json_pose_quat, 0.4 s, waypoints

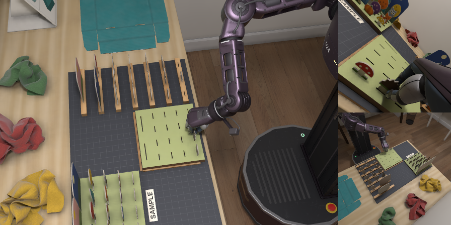R 536 63 48, 11 -12 -99, 99 -7 12, 0, tips 13 34 105, 14 45 106, 6 37 57, -8 35 51, -18 34 46. Base. Camera 727 744 1206, -9 -55 -83, -99 16 0
{"arm": {"position": [0.536, 0.063, 0.048], "rotation": [0.079, 0.733, 0.676, -0.001], "gripper": 0.000, "thumb": [0.013, 0.034, 0.105], "index": [0.014, 0.045, 0.106], "middle": [0.006, 0.037, 0.057], "ring": [-0.008, 0.035, 0.051], "little": [-0.018, 0.034, 0.046]}, "base": [0.000, 0.000, 0.000]}

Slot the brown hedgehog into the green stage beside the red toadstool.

{"arm": {"position": [0.536, 0.063, 0.041], "rotation": [0.073, 0.733, 0.676, 0.000], "thumb": [0.015, 0.040, 0.103], "index": [0.015, 0.038, 0.104], "ring": [-0.008, 0.034, 0.051]}}
